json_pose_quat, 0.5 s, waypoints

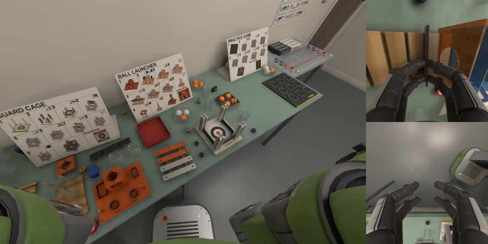R 229 -611 191, 0 0 -100, -47 88 0, 29, tips 19 -23 146, 18 23 147, -18 23 147, -18 -23 147. L 174 713 41, -34 -12 -93, -88 -30 36, 0, tips 19 6 145, 18 -8 146, -18 -8 146, -18 7 146. Base. Camera 105 -3 729, 58 -4 -81, -6 -100 0
{"right": {"position": [0.229, -0.611, 0.191], "rotation": [0.001, 0.242, -0.970, 0.000], "gripper": 0.029, "thumb": [0.019, -0.023, 0.146], "index": [0.018, 0.023, 0.147], "middle": [-0.018, 0.023, 0.147], "ring": [-0.018, -0.023, 0.147]}, "left": {"position": [0.174, 0.713, 0.041], "rotation": [0.149, 0.799, -0.573, -0.105], "gripper": 0.000, "thumb": [0.019, 0.006, 0.145], "index": [0.018, -0.008, 0.146], "middle": [-0.018, -0.008, 0.146], "ring": [-0.018, 0.007, 0.146]}, "base": [0.000, 0.000, 0.000]}

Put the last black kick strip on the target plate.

{"right": {"position": [0.228, -0.611, 0.191], "rotation": [0.000, 0.242, -0.970, -0.001], "gripper": 0.030, "thumb": [0.018, -0.023, 0.147], "middle": [-0.018, 0.023, 0.146]}, "left": {"position": [0.175, 0.712, 0.140], "rotation": [0.102, 0.805, -0.579, -0.074], "thumb": [0.019, -0.014, 0.133], "index": [0.018, 0.024, 0.125], "middle": [-0.018, 0.025, 0.125], "ring": [-0.018, -0.024, 0.126]}}
